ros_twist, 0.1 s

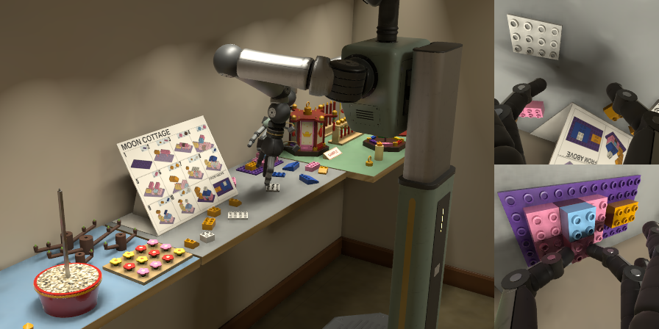R 610 -167 833, 13 49 -86, -4 87 49, 13, tips 0 -12 141, 23 78 145, 0 19 147, -23 77 145. L 409 119 847, 13 11 -98, -62 78 0, 69, tips 0 44 145, 23 -102 129, 0 -42 147, -23 -96 135. Base. Camera -750 1889 1603, 54 -78 -32, -82 -57 0

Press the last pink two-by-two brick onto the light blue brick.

right_twist: {linear: {x: 0.000, y: 0.002, z: 0.015}, angular: {x: -0.03, y: 0.01, z: -0.03}}
right_gripper: {position: 0.000}
right_thumb: {thumb_x: 0.000, thumb_y: 0.000, thumb_z: 0.000}
right_index: {index_x: 0.000, index_y: 0.000, index_z: 0.000}
right_middle: {middle_x: 0.000, middle_y: 0.000, middle_z: 0.000}
right_ring: {ring_x: 0.000, ring_y: 0.000, ring_z: 0.000}
left_twist: {linear: {x: 0.000, y: 0.000, z: 0.000}, angular: {x: 0.00, y: 0.00, z: 0.00}}
left_gripper: {position: 0.069}
left_thumb: {thumb_x: 0.000, thumb_y: 0.000, thumb_z: 0.000}
left_index: {index_x: 0.000, index_y: 0.000, index_z: 0.000}
left_middle: {middle_x: 0.000, middle_y: 0.000, middle_z: 0.000}
left_ring: {ring_x: 0.000, ring_y: 0.000, ring_z: 0.000}
cmd_vel: {linear: {x: 0.000, y: 0.000}, angular: {z: 0.00}}
